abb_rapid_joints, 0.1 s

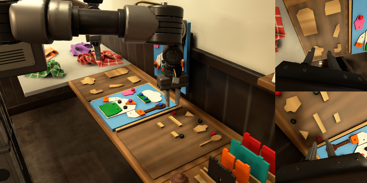R joints 83 17 -106 79 -71 -3 69, 556 -156 60, -1 0 -100, -99 11 1, 29. L joints 105 37 -125 137 -64 -10 -12, 365 262 149, 0 0 -100, -28 -96 0, 41. Torso joints 892. Base. Camera 153 -964 607, 27 83 -48, 94 -34 -6
T_ROB_R: MoveAbsJ [82.9,16.6,-106.0,79.1,-71.3,-3.0,69.0], vmax, fine, tool0;
T_ROB_R: g_MoveTo 28.6;
T_ROB_L: MoveAbsJ [104.7,37.3,-124.7,137.2,-63.8,-9.9,-12.4], vmax, fine, tool0;
T_ROB_L: g_MoveTo 40.6;
Set_torso [891.6];
Set_base [0.0,0.0,0.0];

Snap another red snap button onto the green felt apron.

T_ROB_R: MoveAbsJ [82.1,16.5,-106.4,77.5,-70.4,-3.6,70.4], vmax, fine, tool0;
T_ROB_L: MoveAbsJ [104.7,37.3,-124.7,137.3,-63.9,-9.9,-12.3], vmax, fine, tool0;
Set_base [-0.1,0.0,0.0];
